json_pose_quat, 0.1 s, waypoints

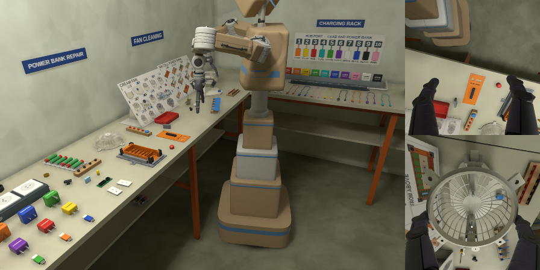R 411 -516 998, 0 8 -100, -98 22 1, 126, tips 0 -84 140, 0 83 141. L 314 277 1049, 1 0 -100, 0 100 0, 126, tips 0 75 146, 0 -74 147. Base. Camera 28 1648 1587, 18 -87 -46, -98 -18 -4
{"right": {"position": [0.411, -0.516, 0.998], "rotation": [0.026, -0.623, 0.781, 0.029], "gripper": 0.126, "thumb": [0.000, -0.084, 0.140], "index": [0.000, 0.083, 0.141]}, "left": {"position": [0.314, 0.277, 1.049], "rotation": [0.003, 0.001, 1.000, -0.001], "gripper": 0.126, "thumb": [0.000, 0.075, 0.146], "index": [0.000, -0.074, 0.147]}, "base": [0.000, 0.000, 0.000]}

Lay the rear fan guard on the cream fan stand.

{"right": {"position": [0.410, -0.516, 1.002], "rotation": [0.026, -0.624, 0.781, 0.029], "thumb": [0.000, -0.069, 0.146], "index": [0.000, 0.059, 0.149]}, "left": {"position": [0.314, 0.276, 1.049], "rotation": [0.003, 0.006, 1.000, -0.003]}}
